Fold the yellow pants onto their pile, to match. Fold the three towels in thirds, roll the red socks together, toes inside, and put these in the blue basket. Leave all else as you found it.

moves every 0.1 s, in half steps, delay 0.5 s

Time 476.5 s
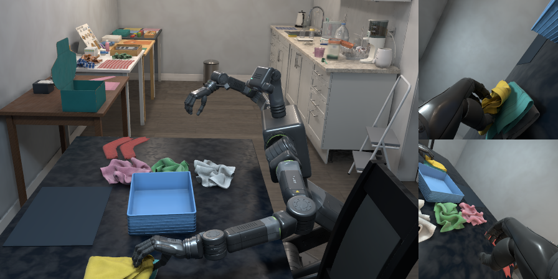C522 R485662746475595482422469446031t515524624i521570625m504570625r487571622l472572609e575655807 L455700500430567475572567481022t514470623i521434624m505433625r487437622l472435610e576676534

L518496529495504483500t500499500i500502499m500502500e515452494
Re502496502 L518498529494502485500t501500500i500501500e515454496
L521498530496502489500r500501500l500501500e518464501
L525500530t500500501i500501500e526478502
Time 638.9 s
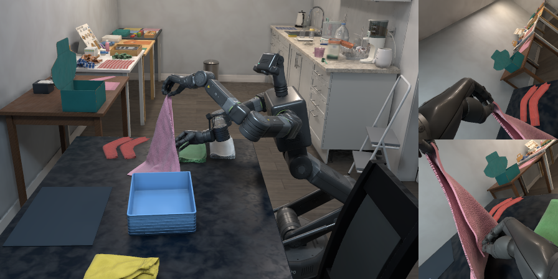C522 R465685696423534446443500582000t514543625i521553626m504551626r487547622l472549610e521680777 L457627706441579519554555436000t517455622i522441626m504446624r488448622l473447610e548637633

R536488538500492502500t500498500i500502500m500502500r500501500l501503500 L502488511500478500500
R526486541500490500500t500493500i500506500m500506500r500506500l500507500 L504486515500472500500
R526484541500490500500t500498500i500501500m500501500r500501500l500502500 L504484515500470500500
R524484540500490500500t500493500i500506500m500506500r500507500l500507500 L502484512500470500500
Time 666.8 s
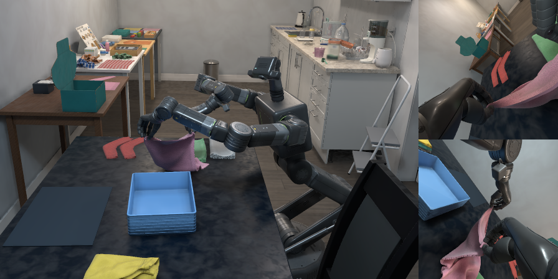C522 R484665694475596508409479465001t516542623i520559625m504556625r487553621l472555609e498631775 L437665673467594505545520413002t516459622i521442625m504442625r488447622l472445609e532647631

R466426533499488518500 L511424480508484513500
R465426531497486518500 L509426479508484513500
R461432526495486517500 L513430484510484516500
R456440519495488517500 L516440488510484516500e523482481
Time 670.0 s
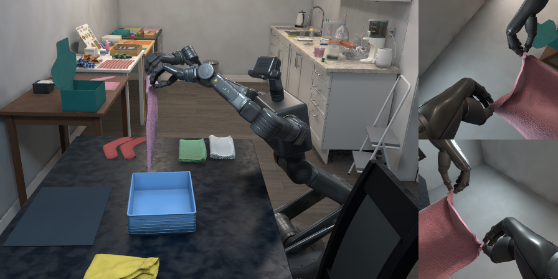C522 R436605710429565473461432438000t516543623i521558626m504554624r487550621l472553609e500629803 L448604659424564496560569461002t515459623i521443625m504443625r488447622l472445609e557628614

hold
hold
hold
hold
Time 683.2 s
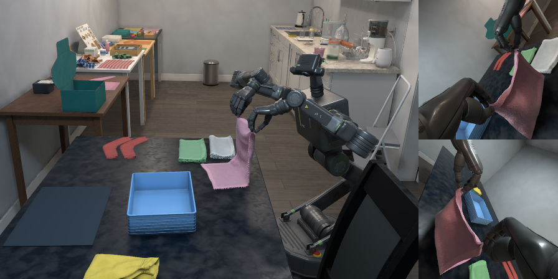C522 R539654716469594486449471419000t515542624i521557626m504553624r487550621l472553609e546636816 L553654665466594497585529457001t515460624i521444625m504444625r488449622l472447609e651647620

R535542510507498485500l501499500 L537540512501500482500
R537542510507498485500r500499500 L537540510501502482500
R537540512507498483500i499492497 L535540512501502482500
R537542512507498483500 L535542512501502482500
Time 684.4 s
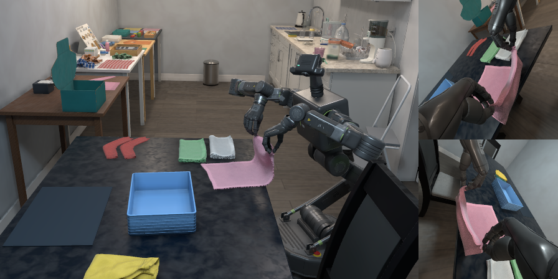C522 R560678722500600500447500415000t515543624i522557626m504552625r487549621l473551609e544646815 L574678671500600500589500455002t515460624i521444625m504445625r488449622l472447609e658652620

R500498502 L500498502
L498498502
hold
hold
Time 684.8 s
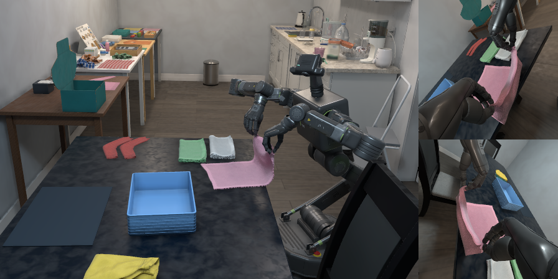C522 R560678722500600500447500415000t515543624i522557626m504552625r487549621l473551609e544646815 L574678671500600500589500455002t515461624i521444625m504445625r488449622l472447609e658652620

hold
R496506499501502494500 L498506500501498494500
R490516498502504486500 L492514497502498488500
R487522496503506482500e498514498 L488522496503496484500
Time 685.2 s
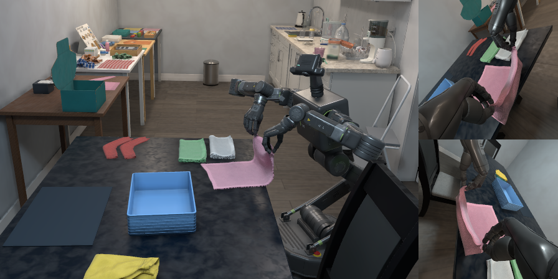C522 R560678722500600500447500415000t515543624i522557626m504552625r487549621l473551609e544646815 L573678671500600500589500455002t515461624i521444625m504445625r488449622l472447609e658652619

R487522496505506485500 L486522498503496484500
R488520496505504485500 L488520498503494484500
R488524496505504483500 L488522496503494484500
R477530494505508481500 L477528492503494482500
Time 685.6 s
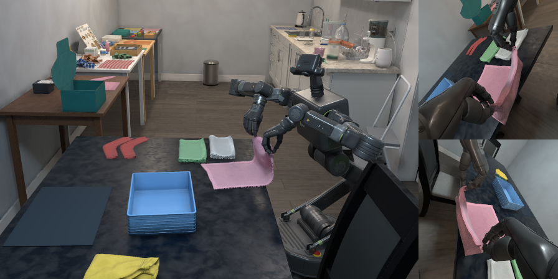C522 R559679721502600501447502416000t515543624i522557626m504552625r487549621l473551609e544646815 L573679670503600501590498456002t515461624i521444625m504445625r488449622l472447609e657652619

R465536490507510481500 L465534490504494478500
R459540489507510479500 L459538489504492476500e442494507
R458540487507508479500 L457538489504492478500t501491497i500506498m500502499e440494510
R459540489507508479500 L460540487504492478500t501492497e443496511
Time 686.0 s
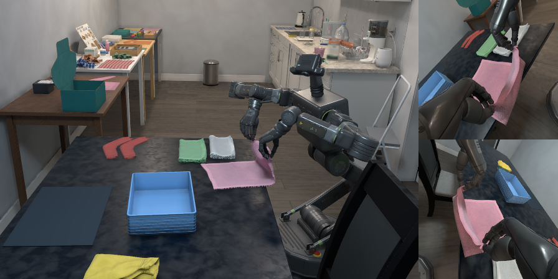C522 R557684720514599504444511418000t515543624i522557626m504552625r487549621l473551609e543649814 L571684669514599503590489459002t515461624i521444625m504445625r488449622l472447609e652651620

R461538490507510481500 L461538490503492480500t501491497
R467540491509508483500 L467540491501492482500t501489496i500507498
R469538493506506487500 L469536493501494484500t502486495i499508497m500502499
R473536494506506489500 L473536494500494486500t501492497i500505498m500501500
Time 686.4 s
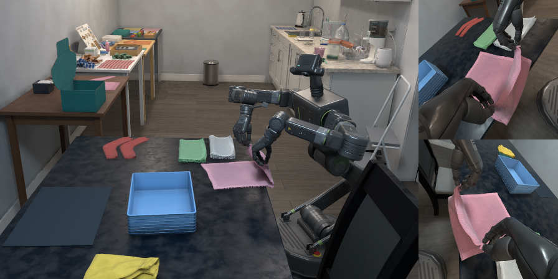C522 R551692718529595507442524422000t515543624i522557626m504552625r487549621l473551609e543655812 L564692667529596507589476462002t515461624i521444625m504445625r488449622l472447609e643651620

R473536494506508489500 L473536494500494488500r500501500
R475536494506506489500 L475536494498494488500
R477534494506506491500 L477532494498494488500
R486522498503504494500 L484520497
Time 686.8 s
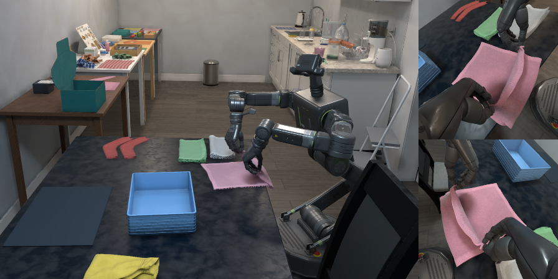C522 R543700715542590511442536427000t515543624i522557626m504552625r487549621l473551609e543660807 L557700665541590511587464466000t515461624i521444625m504446624r488449622l472447609e632651623

hold
R500496502500500500500 L502498502
hold
hold
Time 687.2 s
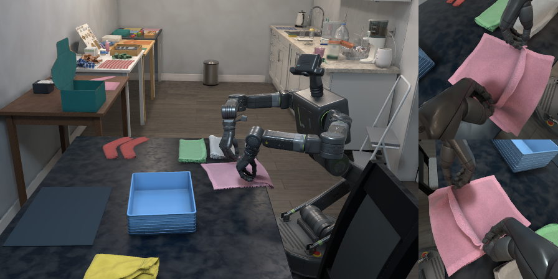C522 R538707714550586513442544431000t515543624i522556626m504552625r487549621l473551609e543664803 L552707663549586513585456470000t515460624i522444625m504446624r488450622l472447609e624653625

R502498502
hold
hold
R492498501 L492498499502500500500
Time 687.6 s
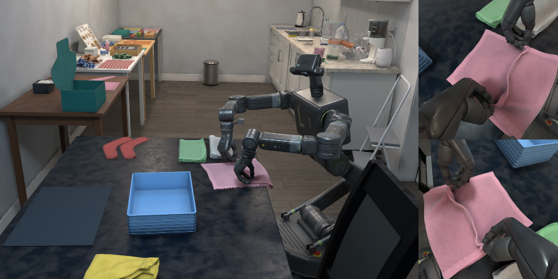C522 R537709713551585513442546433000t515543624i522556626m504552625r487549621l473551609e543666801 L550709663551585513584454471000t515460624i522444625m504446624r488450622l472447609e621653627

R484498497502498500500m500499500 L482498497502500498500t501492498
R484496497t501504498i499494498m499500500r500502500l499502500 L482496497t501495498i499504499m500499500r500498500l500499500
R490494498t500499500i499497499m500502500r500505500l500505500 L490494500t500501500i499500500m500496501r500494500l500495500
R496492501t500492501i499502500m500507501r500510500l499509500 L496492499t500504501i499497500m500495501r500493500l501494500
R498492502t501495501i499500500m500504501r500507500l500505500 L496490501t501505501r500492500l500494500
R496492501t501490500i500506499m500507500r500508500l499508500 L496490501t501507500i500494500m500496500r500493500l500493500
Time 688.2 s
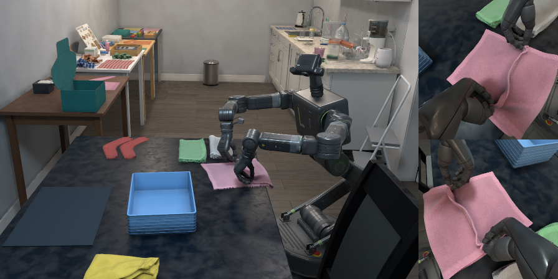C522 R536709713551585513442546433000t515543624i522556626m504552625r487549621l473551609e544666801 L550709663551585513584454471000t515460624i522444625m504446624r488450622l472447609e620654627

R494492501t500497500i500502500m500501500r500502500l500503500 L496492501t500504500i500497500m500498500r500496500l500496500
R496492499t500494500i500506500m500506500r500506500l500507500 L496494499t500505500i500496500m500495500r500495500l500494500
R498494500t500498500i500502500m500502500r500503500l501503500 L496492499t500502500m500497500r500497500l500497500
R498494500t500494500i500506500m500506500r500506500l501506500 L496492501t500504500i500496500m500495500r500495500l500495500
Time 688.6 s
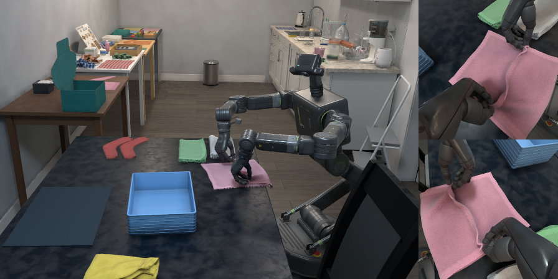C522 R533709713551585515443546433000t514541624i521556626m504554625r487553621l472555609e544665798 L547709662552584514584454470004t514462624i521443625m504443625r488445622l472443609e618654628

R494490501500500502500t500498500i500502500m500502500r500502500l500502500 L492490501500500502500m500497500r500498500l500498500
R482480499499504508500t500496500i500504500m500504500r500504500l500504500e499480496 L482480497495496507500t500503500i500497500m500497500r500497500l500497500
R468468497497508516500t500498500 L471466493492492515500t500503500i500497500m500498500r500498500l500497500e493480505
R462460494499508520500t500497500i500503500m500503500r500503500l500503500 L465460492491490519500m500498500r500498500
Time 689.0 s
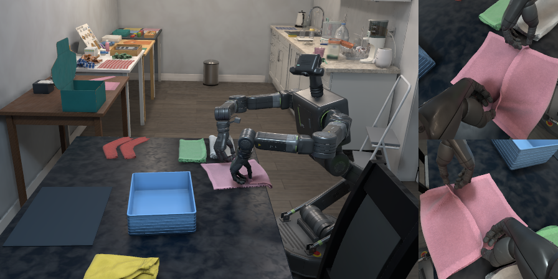C522 R532708712551585515443546433012t515533624i521560625m504560625r487560621l472562609e544664798 L546708661552584514584454470014t515468624i521439625m504439625r488438622l472437609e617653628

R461460494498508522500 L461460492491490519500r500498500
R458476495498510522500m500502500l500502500 L459476491489490518500r500499500
R452488496498512524500t500498500i500501500r500501500 L455488491489490520500t500501500i500499500m500499500r500499500l500499500
R452496496498514524500 L453496492491488521500
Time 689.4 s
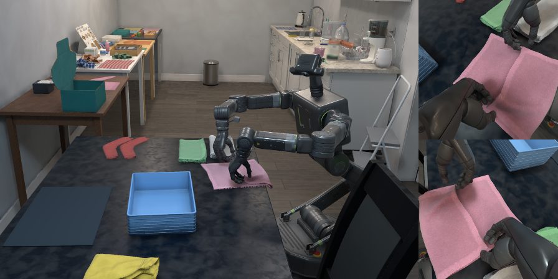C522 R530706712550586514441545433020t515529624i521564625m504564625r487565621l472567609e544663797 L544706661550586514585455472022t515472624i521435625m504434625r488434622l472433609e616653629

R452496496498514524500i500501500m500501500r500501500l500501500 L453496492490486523500t500502500m500499500r500499500l500499500
R452496496496512524500i500501500 L453496492490486523500t500501500
R452498496496512524500 L455500493490488523500e487494508
R456510499497510520500 L457510493491490519500e484500510
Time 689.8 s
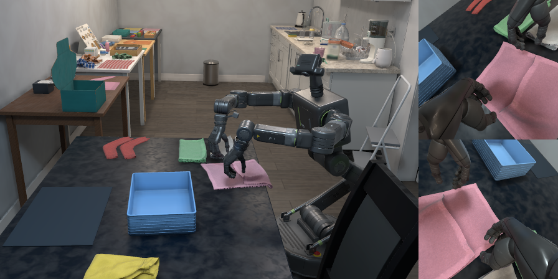C522 R521700710538592510431535436026t515527624i521567625m504567625r487568621l472570609e544657796 L535700659538592511591465481026t515474624i521432625m504433625r488432622l472430609e615649630

R458522499497508518500 L458520495493492517500
R460530500497508516500 L460528496495492515500
R464526500498508514500 L464528494496492513500
R477516502498506510500 L478516498
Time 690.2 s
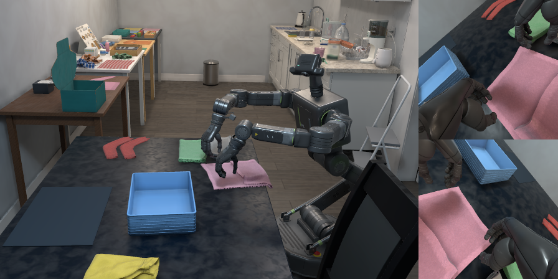C522 R511700709523597506421522443028t515525624i521568625m504569625r487569621l472571609e544655795 L525700656523597507597478491029t515475624i521432625m504432625r487431622l472429609e613649631

R491506503 L492504501497498504500
hold
hold
hold
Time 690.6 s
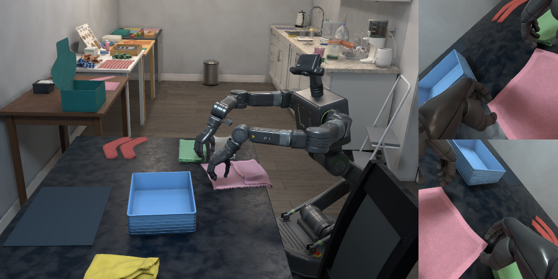C522 R501703708511599503415511448029t515525624i521569625m504569625r487569621l472571609e544657794 L515704655511599504599489498029t515475624i521432625m504432625r487431622l472429609e610650632

hold
R501512504498500500500 L505512495
R503524505 L508524489500500502500
R503532505e500514502 L508532491
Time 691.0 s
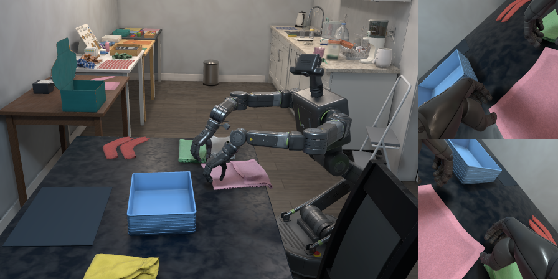C522 R498706708507600502414507450029t515525624i521569625m504569625r487569621l472571609e544658793 L512706654507600502600493500029t515475624i521432625m504432625r487431622l472429609e609652633

R502526502 L504526499
R502514502 L504514503
hold
hold
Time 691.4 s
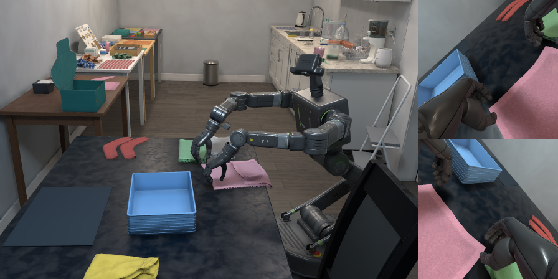C522 R498708708507600502414507450029t515525624i521569625m504569625r487569621l472571609e544659794 L512708653507600502600493500029t515475624i521432625m504432625r487431622l472429609e609652633

hold
hold
R502500502
R502502502 L502500502
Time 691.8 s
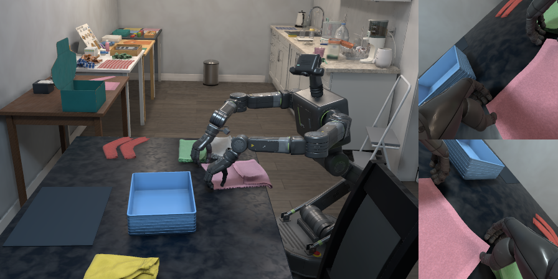C522 R498712708507600502414507450029t515525624i521569625m504569625r487569621l472571609e544661794 L513712652506600502600494500029t515475624i521432625m504432625r487431622l472429609e610655632

R502504502 L502502502
R502504502 L502504502
R502504502t501503500i500499500r500496500l500496500 L502504502t500499500r500504500l500504500
R504504503t501507499i500497500m500498500r500494500l500494500 L502504502t501492499i500503500m500502500r500506500l500505500
R504504503t500502500i500499500m500499500r500497500l500497500 L502504502t501486497i500506499m500504499
R504506503t500506499i500496500m500498500r500497500l500497500 L502504502t502483496i500508498m500505499l500503500
